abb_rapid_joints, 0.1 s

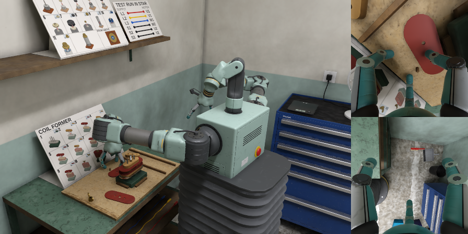R joints 100 72 -86 134 -141 114 -51, 430 -357 205, 39 -14 -91, -28 -96 2, 142, tips 0 -82 147, 71 41 147, -71 41 147. L joints 93 24 -112 75 -108 82 -148, 594 154 32, 5 0 -100, -100 -7 -5, 75, tips 0 46 146, 39 -23 147, -39 -22 146. Torso joints 390. Camera -520 998 878, 59 -71 -39, -76 -65 1
T_ROB_R: MoveAbsJ [100.0,71.6,-86.3,133.6,-140.8,114.3,-51.2], vmax, fine, tool0;
T_ROB_R: g_MoveTo 142.1;
T_ROB_R: Set_thumb [0.0,-81.9,146.6];
T_ROB_R: Set_index [70.8,40.8,146.7];
T_ROB_R: Set_middle [-70.8,40.8,146.7];
T_ROB_L: MoveAbsJ [92.5,23.8,-111.6,75.5,-108.0,81.6,-148.4], vmax, fine, tool0;
T_ROB_L: g_MoveTo 74.8;
T_ROB_L: Set_thumb [0.0,45.6,146.4];
T_ROB_L: Set_index [39.3,-23.0,146.5];
T_ROB_L: Set_middle [-39.2,-22.3,146.2];
Set_torso [390.2];

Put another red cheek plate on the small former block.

T_ROB_R: Set_thumb [0.0,-81.8,146.7];
T_ROB_R: Set_index [70.7,40.8,146.8];
T_ROB_R: Set_middle [-70.7,40.8,146.8];
T_ROB_L: MoveAbsJ [92.8,26.2,-111.9,77.1,-108.1,81.2,-149.2], vmax, fine, tool0;
T_ROB_L: g_MoveTo 75.6;
T_ROB_L: Set_thumb [0.0,46.3,146.4];
T_ROB_L: Set_index [39.5,-23.2,146.6];
T_ROB_L: Set_middle [-39.4,-22.5,146.3];
